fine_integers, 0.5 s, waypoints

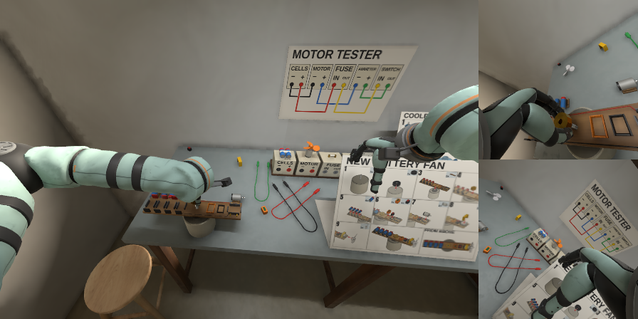R 451 -255 1117, 0 0 -100, 100 1 0, 81, tips 13 -10 103, 18 89 104, 3 90 105. L 458 169 974, 0 0 -100, -82 -57 0, 25, tips 13 -20 104, 18 -57 105, 4 -58 105. Base. Camera 139 6 1397, 77 7 -64, 8 -100 -1
45096,-25508,111652,-22123,-22263,-16,8060,1270,-1046,10327,1777,8912,10422,341,8973,10524,45752,16909,97377,-27852,14508,30,2515,1294,-1965,10399,1751,-5714,10519,387,-5767,10526,0,0,0

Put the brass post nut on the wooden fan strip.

45119,-25482,111645,-22117,-22260,-11,8060,1258,-1031,10331,1785,8896,10429,337,8960,10529,45888,17164,96398,-27761,14606,-57,1020,1393,-3198,10100,1729,-4906,10309,410,-5282,10382,-4,-4,3
